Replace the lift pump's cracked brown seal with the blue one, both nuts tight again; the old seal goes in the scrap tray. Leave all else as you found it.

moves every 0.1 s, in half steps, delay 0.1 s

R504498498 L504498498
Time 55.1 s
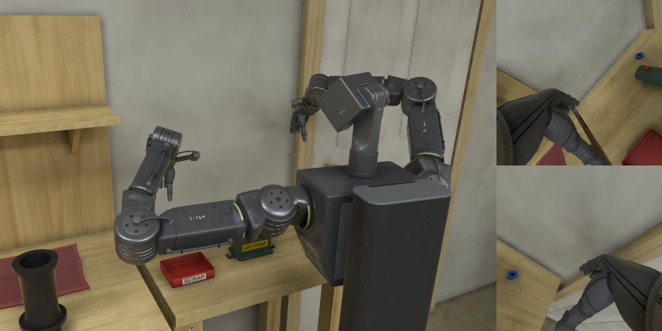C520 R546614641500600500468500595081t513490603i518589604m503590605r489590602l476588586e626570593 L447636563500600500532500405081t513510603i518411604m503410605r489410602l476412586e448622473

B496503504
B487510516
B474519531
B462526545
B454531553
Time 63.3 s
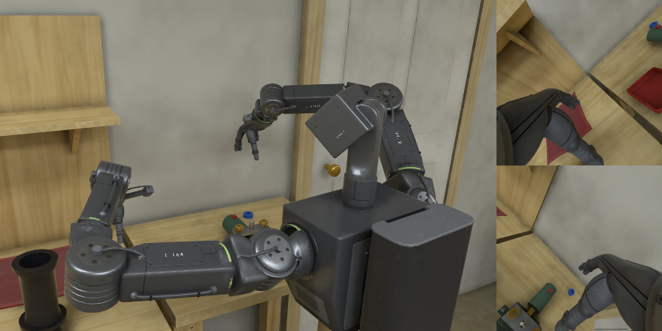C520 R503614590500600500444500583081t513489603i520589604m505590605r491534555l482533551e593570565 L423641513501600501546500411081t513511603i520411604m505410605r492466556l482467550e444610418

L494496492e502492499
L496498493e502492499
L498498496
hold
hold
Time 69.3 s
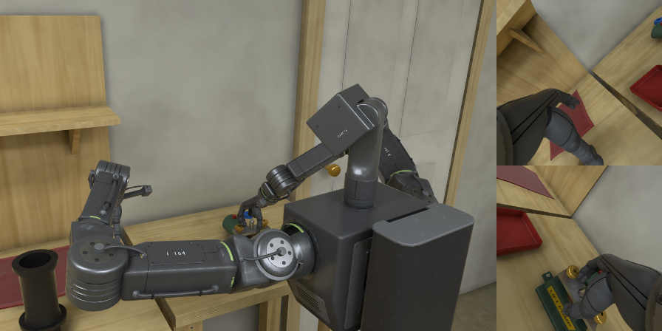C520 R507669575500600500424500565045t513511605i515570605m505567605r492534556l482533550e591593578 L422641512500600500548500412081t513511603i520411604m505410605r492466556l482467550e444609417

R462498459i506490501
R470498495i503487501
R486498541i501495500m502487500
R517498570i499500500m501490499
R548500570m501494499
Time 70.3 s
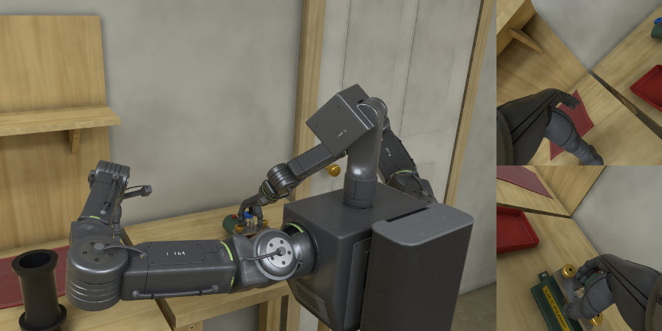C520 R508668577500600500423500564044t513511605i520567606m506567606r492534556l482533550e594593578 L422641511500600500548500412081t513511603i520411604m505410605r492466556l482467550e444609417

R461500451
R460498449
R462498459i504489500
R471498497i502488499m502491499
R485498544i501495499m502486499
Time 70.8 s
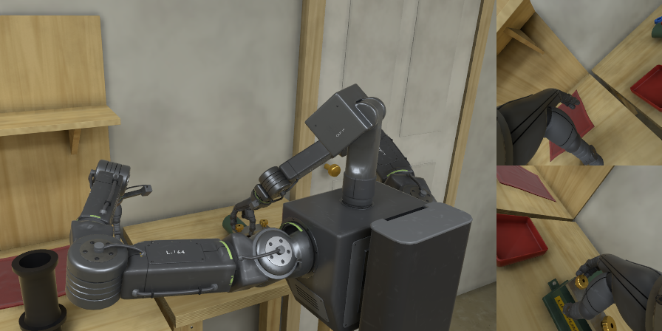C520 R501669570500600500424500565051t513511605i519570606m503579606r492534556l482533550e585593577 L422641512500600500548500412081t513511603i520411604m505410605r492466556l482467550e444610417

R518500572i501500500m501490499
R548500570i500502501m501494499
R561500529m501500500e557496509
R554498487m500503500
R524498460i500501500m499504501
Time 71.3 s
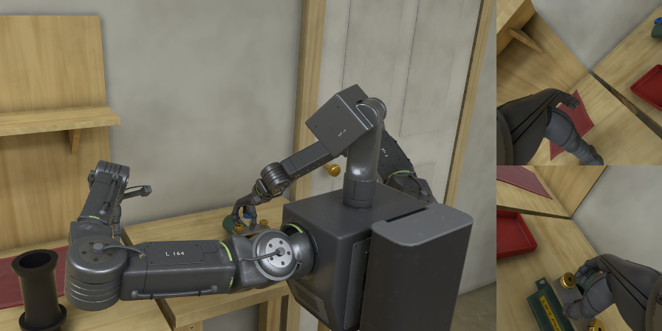C520 R504669580500600499423500564042t513511605i520567605m506564604r492534556l482533550e591594578 L422641512500600500548500412081t513511603i520411604m505410605r492466556l482467550e444609417

R493498456
R470498457
R461500452i501498500
R461498451i504495500
R463498460i505488500
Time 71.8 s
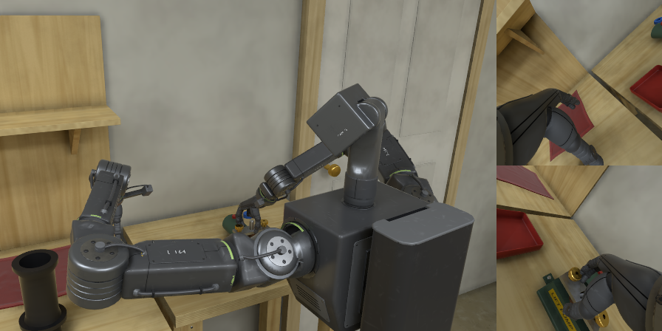C520 R505669574500600500424500565050t513511605i516578605m505569606r492534556l482533550e589593578 L422641512500600499548499412081t513511603i520411604m505410605r492466556l482467550e444609417

R471498497i502487500m502491499
R480498540i501495500m502486499
R490500555i500501500m501489498
hold
Rm501500500
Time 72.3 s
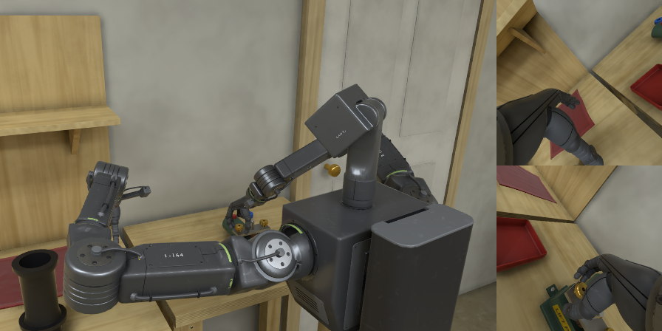C520 R498668574500600500423500564042t513511605i521565605m505566605r492534556l482533550e585594577 L422641511500600500548500412081t513511603i520411604m505410605r492466556l482467550e444609417

Ri499501500m500503501
Rm500504501
hold
hold
R530498518
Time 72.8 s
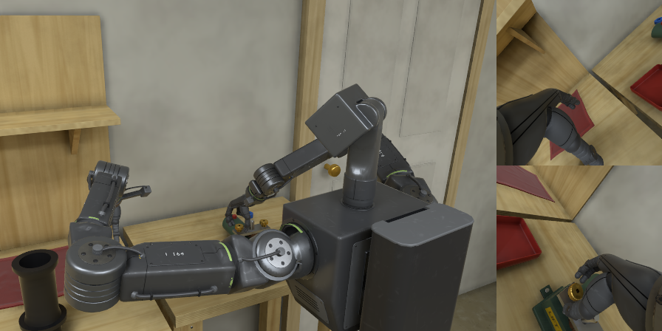C520 R498668576500600500423500564044t513511605i520567605m506567605r492534556l482533550e585594577 L422641511500600500548500412081t513511603i520411604m505410605r492466556l482467550e444609417

R552498529e548494506
R566498513
R558498485
R526498464
R494498458
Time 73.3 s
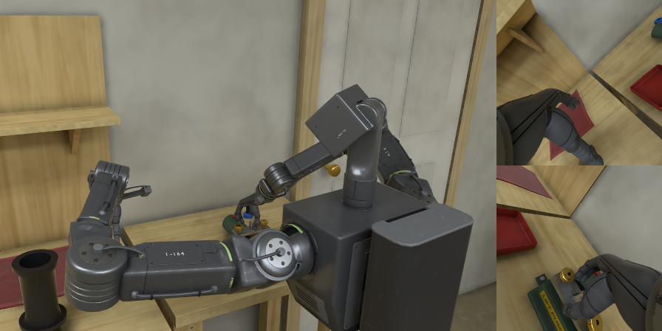C520 R506668578500600500423500564044t513511605i520567605m506568605r492534556l482533550e593593578 L422641511500600500548500412081t513511603i520411604m505410605r492466556l482467550e444609417

R470500457
R462500450
R460500449i505496500
R462498459i505489501
R471498497i502487500m503491499
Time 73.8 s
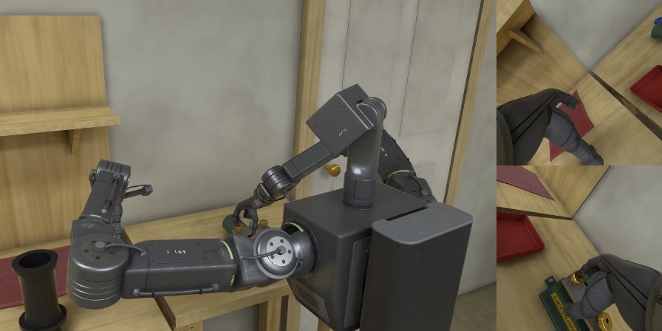C520 R503668572500600500424500565053t513511605i519577605m503576606r492534556l482533550e587593577 L422641513500600499548499412081t513511603i520411604m505410605r492466556l482467550e444609417

R485498544i500496500m502486499
R516500573i500501500m500491499
R546500571m500494499e553502511
R561500531m499500500
R556496486m500503501
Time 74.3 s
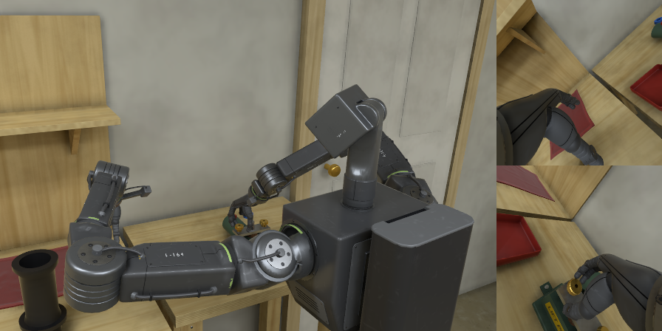C520 R501668578500600500423500564042t513511605i520567605m506564605r492534556l482533550e588594578 L422641511500600500548500412081t513511603i520411604m505410605r492466556l482467550e444609417

R526498459m500504501
R493498456
R470500457
R461500451i501498500
R457500448i505497500
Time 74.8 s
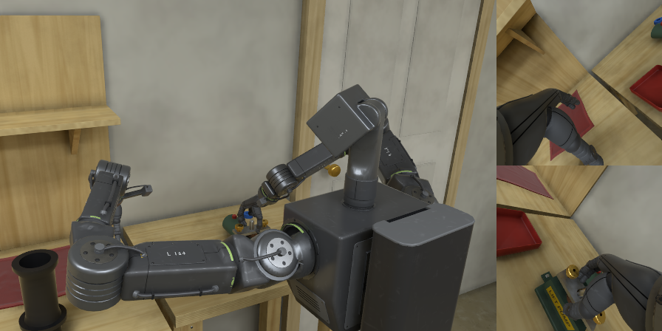C520 R507668575500600500424500565045t513511605i515570605m505567606r492534556l482533550e591593578 L423641512500600500548500412081t513511603i520411604m505410605r492466556l482467550e444609417

R459498456i506489501
R469498493i504485500m502494499
R486498541i501494500m502488499
R517498570i499500500m500491499e527504508
R546500571i499503500m500495499
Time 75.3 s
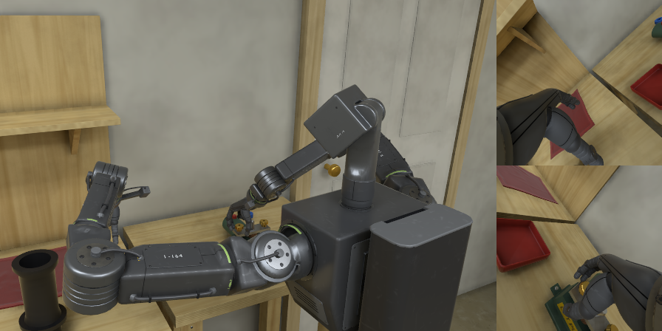C520 R499668571500600500423500564044t513511605i521565605m505569605r492534556l482533550e584594577 L422641510500600500548500412081t513511603i520411604m505410605r492466556l482467550e444610417

R561500529m500500499
R554498487m500503500
R525498462
R494498458
R470500457
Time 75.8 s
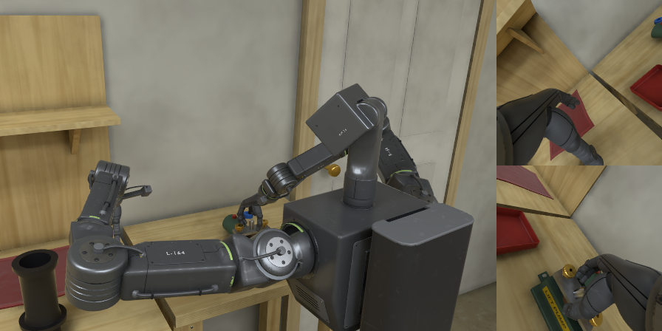C520 R508668577500600500423500564044t513511605i520568605m506567605r492534556l482533550e594593579 L422641511500600500548500412081t513511603i520411604m505410605r492466556l482467550e444609417

R461500451i501498500
R457500448i505497500
R459498456i506489501
R469498493i504485501m502493500
R486498541i501495500m502488499
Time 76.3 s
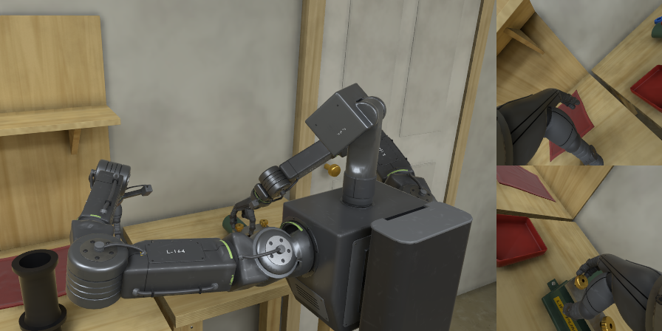C520 R501668571500600500424500565051t513511605i520571605m504578606r492534556l482533550e585593577 L422641512500600500548500412081t513511603i520411604m505410605r492466556l482467550e444609417

R518498572i499500500m500492499e529504507
R548500570i499503500m500495499
R561500529m500500501
R556498486m500502501
R524498460m500503501
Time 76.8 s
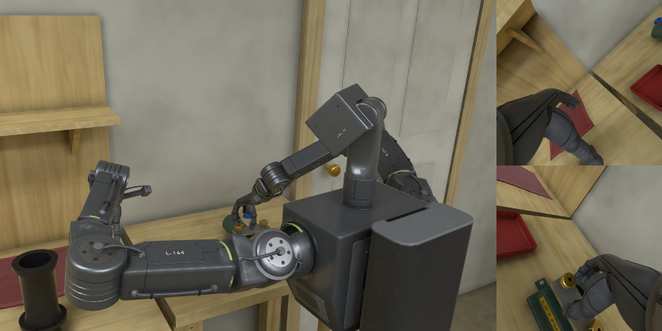C520 R504668580500600499423500564043t513511605i520567605m505565605r492534556l482533550e591594578 L422641512500600500548500412081t513511603i520411604m505410605r492466556l482467550e444609417

R493498456m500502500
R470498457
R461500451i502498500
R457498448
R458498454i506490500
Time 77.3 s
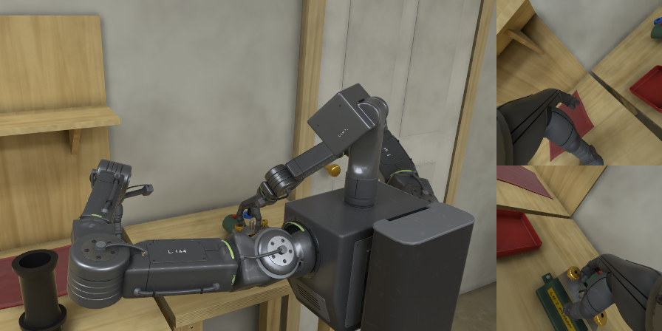C520 R506668575500600500424500565047t513511605i514572605m505568606r492534556l482533550e590593578 L423641512500600500548500412081t513511603i520411604m505410605r492466556l482467550e444609417

R469498493i503485500m502494499
R480498540i502494500m502488499
R490498555i501500500m501491499
R497500542i500502500
Ri499502500m499500500
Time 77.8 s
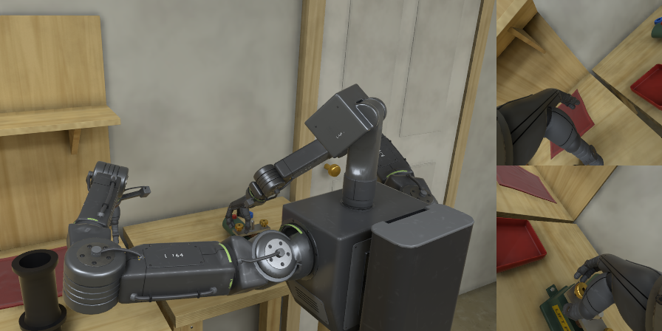C520 R498668574500600500423500564043t513511605i521565605m506566605r492534556l482533550e585594577 L422641510500600500548500412081t513511603i520411604m505410605r492466556l482467550e444609417

Rm499503500
hold
hold
hold
hold
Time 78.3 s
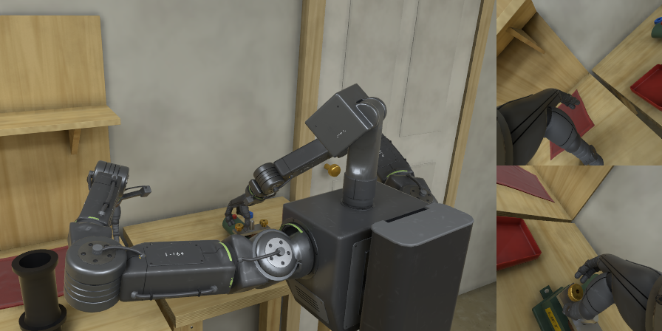C520 R498668576500600500423500564044t513511605i520567605m505567605r492534556l482533550e585595578 L422641511500600500548500412081t513511603i520411604m505410605r492466556l482467550e444609417

R503502501
hold
hold
hold
R529498516e524496503
